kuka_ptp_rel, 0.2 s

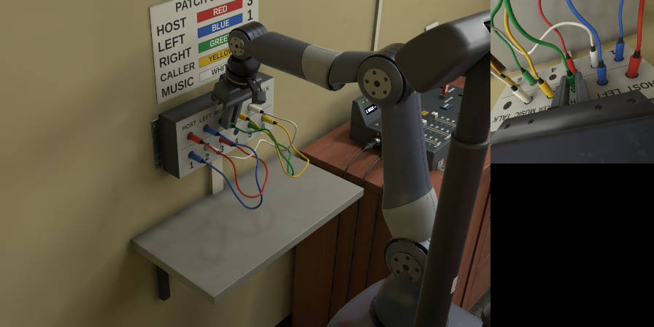R joints -6 23 66 0 75 2, 569 51 247, 28 2 -96, -7 100 0, 13. Torso joints 402. Camera -411 912 953, 62 -58 -53, -68 -73 0

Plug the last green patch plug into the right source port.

PTP_REL {A1 0.00, A2 -0.40, A3 0.56, A4 0.00, A5 -0.16, A6 0.00}
GRIP(0.0)
